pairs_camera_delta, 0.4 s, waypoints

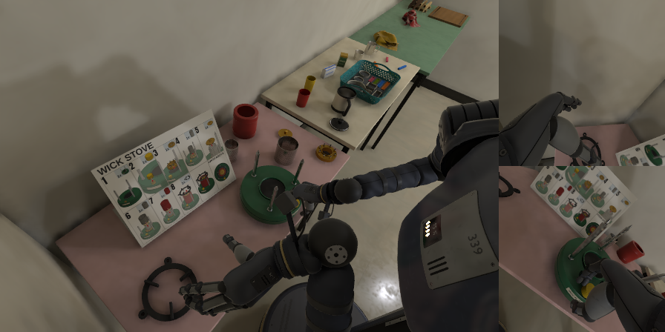R 163 148 910, -10 63 77, -81 -50 30, 33, tips 16 23 124, 24 70 125, 8 72 126, -10 43 57, -22 42 52. L -73 178 477, -70 4 71, 54 -62 57, 96, tips 15 12 123, 21 -106 124, 4 -106 125, -13 -107 122, -28 -104 102. Camera 1621, 10 -63 -77

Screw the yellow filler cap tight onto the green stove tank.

R: position x=+1 y=-22 z=+20 rotation rx=+0.0 ry=+0.2 rz=+0.0 grip=+1 thumb thumb_x=+0 thumb_y=+0 thumb_z=+0 index index_x=+0 index_y=+0 index_z=+0 middle middle_x=-2 middle_y=+1 middle_z=+0 ring ring_x=+0 ring_y=-1 ring_z=+0 little little_x=+1 little_y=+0 little_z=+0 | L: position x=+1 y=-1 z=+0 rotation rx=+0.0 ry=+0.0 rz=+0.1
